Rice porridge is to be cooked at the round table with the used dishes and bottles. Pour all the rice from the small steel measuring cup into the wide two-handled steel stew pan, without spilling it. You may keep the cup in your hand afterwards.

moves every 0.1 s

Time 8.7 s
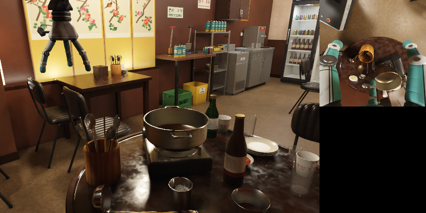C518 R420531460500600499572501569142t500418647i571541647m429541647e403469442

hold
R504500497500501499500t500504500i497498500m503498500
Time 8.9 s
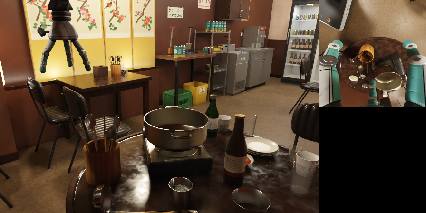C518 R420531460500600499572500569142t500418647i571541647m429541647e403469442

R511500492501501498500t500507500i494497500m506497500
R523500485502502497500t500510500i492495500m508495500
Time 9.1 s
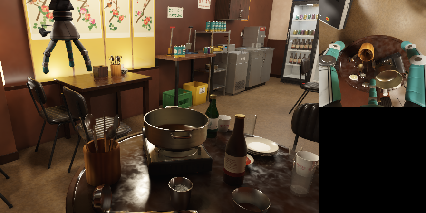C518 R423531458502600500573498568136t500424647i566538647m434538647e404469441

R534499479503504495500t500510500i491495500m509495500
R541499474504506493500t500509500i491495500m509495500
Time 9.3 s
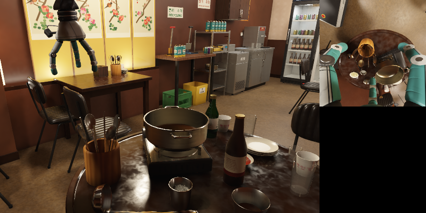C518 R431531453506600503575494566123t500430647i560535647m440535647e409469436

R544498471505506493500t500507500i491495500m509495500
R545498470505505493500t500505500i491495500m509495500
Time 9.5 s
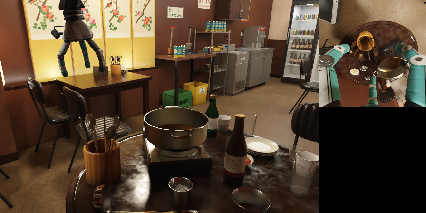C518 R441530447511599506578488562112t500435647i555532647m445532647e414469429

R545497471504505493500t500505500i497498500m503498500
R545497471504506492500t500506500i497498500m503498500
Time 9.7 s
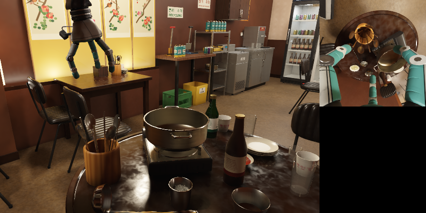C518 R451530441516598509579482558106t500438647i552530647m448530647e420469422

R545496471504506492500t500500501i494497500m506497500
R545495471504506493500t500511500i479488498m521488498
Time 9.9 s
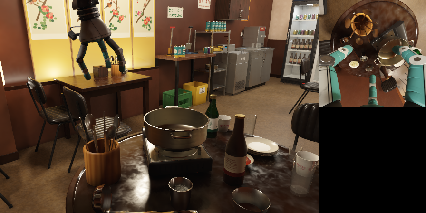C518 R461529435522597511581475554100t500439648i549528647m451528647e425469416

R545495471504506493500t500499500i499500500m501500500
R545495471504506492500t500501499i505503500m495503500
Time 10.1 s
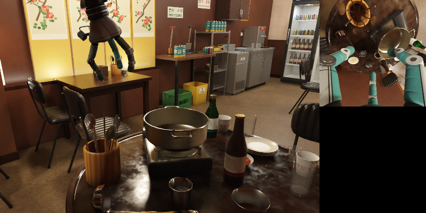C518 R471528429527595513582470549088t500443647i543525647m457525647e432469410

R545494471504506492500
R545494471504506492500
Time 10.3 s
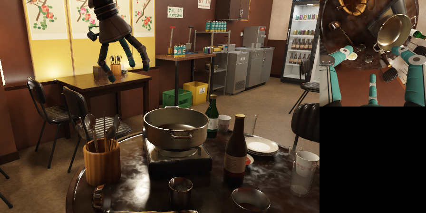C518 R481527423533593515582464545098t500442647i549529647m451529647e437469403

R545493471504506493500
R545493471505505493500
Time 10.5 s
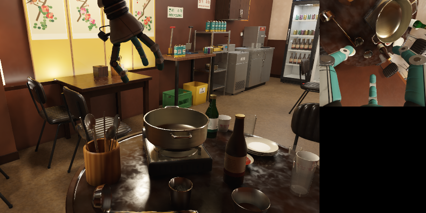C518 R491525417539591516582458540100t500442647i550529647m450529647e443469398

R545492472505505492500
R543492472504506492500
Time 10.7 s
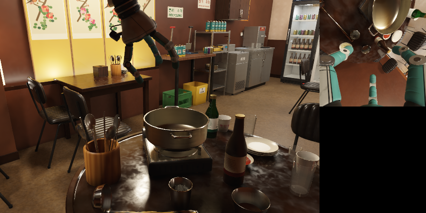C518 R501523410544588518580452535100t500442647i550529647m450529647e450469391

R541492474503506493500
R534493478503504494500
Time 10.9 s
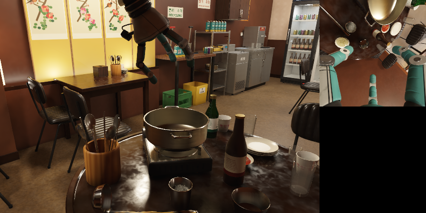C518 R510522405549585518579448531100t500442647i550529647m450529647e455469387

R525494484502503496500
R514496491501502498500
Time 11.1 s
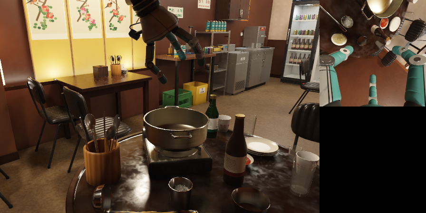C518 R515521402551584518579445529100t500442647i550529647m450529647e459469383

R505498497501501499500
hold
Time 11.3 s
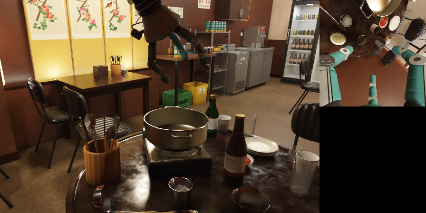C518 R515521402552583519579445528100t500442647i550529647m450529647e460469383

hold
hold
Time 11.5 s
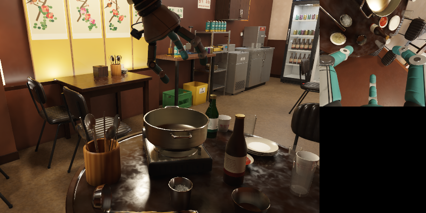C518 R515520402552583519579445528100t500442647i550529647m450529647e460469382

R500503500e499503501
R500507500e499507501
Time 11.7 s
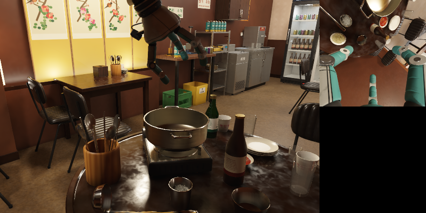C518 R515521402552583519579445528100t500442647i550529647m450529647e460470382

R500511500e499511500
R500515500e499515500
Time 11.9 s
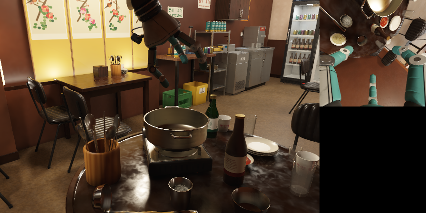C518 R515524402552583519579445528100t500442647i550529647m450529647e460472382

R499519500e499519500
R499523500e500521501
